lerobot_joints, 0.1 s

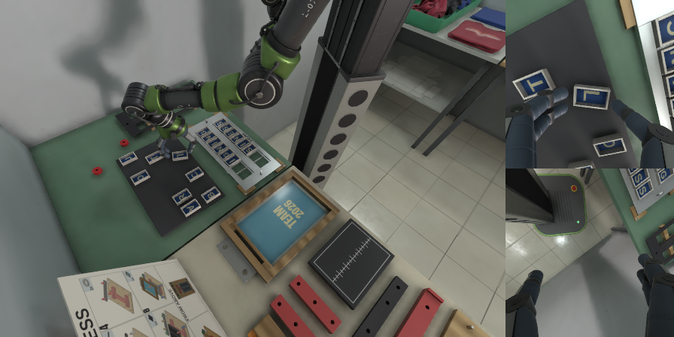R joints 2 -62 143 -1 -109 -2, 80 -222 1037, 22 0 -98, 98 0 22, 126, tips 0 -75 146, 12 74 147, -12 74 147. L joints -18 15 64 13 -113 21, 469 75 890, 7 -1 -100, -100 -3 -7, 59, tips 0 38 145, 12 -38 146, -12 -38 146. Torso joints 827. Base. Camera 336 647 1534, -14 -57 -81, -98 19 4
{"right_j1.pos": 1.7, "right_j2.pos": -61.7, "right_j3.pos": 143.3, "right_j4.pos": -0.8, "right_j5.pos": -109.0, "right_j6.pos": -1.7, "right_grip.pos": 100, "right_thumb_x.pos": 0.0, "right_thumb_y.pos": -75.0, "right_thumb_z.pos": 145.5, "right_index_x.pos": 11.5, "right_index_y.pos": 73.8, "right_index_z.pos": 146.7, "right_middle_x.pos": -11.5, "right_middle_y.pos": 73.8, "right_middle_z.pos": 146.7, "left_j1.pos": -17.5, "left_j2.pos": 15.4, "left_j3.pos": 64.0, "left_j4.pos": 13.0, "left_j5.pos": -113.2, "left_j6.pos": 20.7, "left_grip.pos": 47, "left_thumb_x.pos": 0.0, "left_thumb_y.pos": 38.1, "left_thumb_z.pos": 145.4, "left_index_x.pos": 11.5, "left_index_y.pos": -37.7, "left_index_z.pos": 146.3, "left_middle_x.pos": -11.5, "left_middle_y.pos": -38.0, "left_middle_z.pos": 146.4, "t1.pos": 827.1, "forward.pos": 0.0, "left.pos": 0.0, "turn_left.pos": 0.0}

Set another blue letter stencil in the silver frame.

{"right_j1.pos": 1.7, "right_j2.pos": -61.7, "right_j3.pos": 143.3, "right_j4.pos": -0.8, "right_j5.pos": -109.0, "right_j6.pos": -1.7, "right_grip.pos": 100, "right_thumb_x.pos": 0.0, "right_thumb_y.pos": -74.8, "right_thumb_z.pos": 145.6, "right_index_x.pos": 11.5, "right_index_y.pos": 73.6, "right_index_z.pos": 146.8, "right_middle_x.pos": -11.5, "right_middle_y.pos": 73.6, "right_middle_z.pos": 146.8, "left_j1.pos": -17.5, "left_j2.pos": 16.9, "left_j3.pos": 61.1, "left_j4.pos": 13.3, "left_j5.pos": -113.2, "left_j6.pos": 20.5, "left_grip.pos": 47, "left_thumb_x.pos": 0.0, "left_thumb_y.pos": 37.5, "left_thumb_z.pos": 145.5, "left_index_x.pos": 11.5, "left_index_y.pos": -36.9, "left_index_z.pos": 146.3, "left_middle_x.pos": -11.5, "left_middle_y.pos": -38.0, "left_middle_z.pos": 146.5, "t1.pos": 827.1, "forward.pos": 0.0, "left.pos": 0.0, "turn_left.pos": 0.0}
